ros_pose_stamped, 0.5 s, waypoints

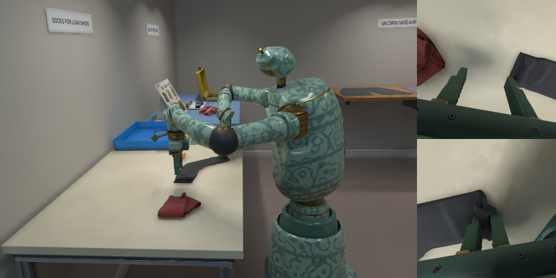R 394 -128 15, 6 5 -100, -83 -55 -7, 14. L 547 234 89, -1 1 -100, 4 -100 -1, 60. Base. Camera 290 1495 566, 10 -96 -27, -99 -10 -4
right_pose: {position: {x: 0.3941, y: -0.1277, z: 0.0146}, orientation: {x: -0.880, y: 0.474, z: -0.014, w: 0.033}}
right_gripper: {position: 0.0141}
left_pose: {position: {x: 0.5473, y: 0.2336, z: 0.0894}, orientation: {x: -1.000, y: -0.018, z: 0.003, w: 0.004}}
left_gripper: {position: 0.0601}
base: {forward: 0.0000, left: 0.0000, turn_left: 0.000}

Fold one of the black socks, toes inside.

right_pose: {position: {x: 0.4054, y: -0.1201, z: 0.0095}, orientation: {x: -0.879, y: 0.475, z: -0.013, w: 0.028}}
right_gripper: {position: 0.0071}
left_pose: {position: {x: 0.5477, y: 0.2335, z: 0.0892}, orientation: {x: -1.000, y: -0.018, z: 0.003, w: 0.004}}
base: {forward: 0.0000, left: -0.0001, turn_left: 0.000}
